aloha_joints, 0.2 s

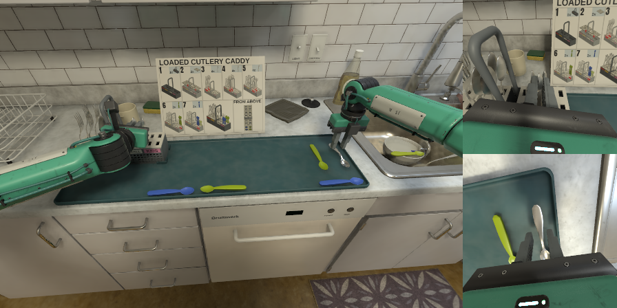R joints 88 46 -92 65 -90 86 18, 721 -427 956, 0 0 -100, 1 -100 0, 26. L joints 73 53 -82 113 5 -64 -108, 725 263 1068, 96 6 -27, 1 -98 -19, 9. Torso joints 647. Base. Head -3 41. Camera 140 -5 1446, 75 -4 -66, -6 -100 0
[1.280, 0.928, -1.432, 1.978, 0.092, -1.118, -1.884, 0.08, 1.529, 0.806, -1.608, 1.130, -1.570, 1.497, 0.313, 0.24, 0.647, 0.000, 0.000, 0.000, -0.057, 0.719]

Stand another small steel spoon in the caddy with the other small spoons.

[1.245, 0.918, -1.447, 1.969, 0.026, -1.120, -1.866, 0.00, 1.505, 0.804, -1.611, 1.126, -1.577, 1.470, 0.313, 0.24, 0.647, 0.000, 0.000, 0.000, -0.056, 0.719]
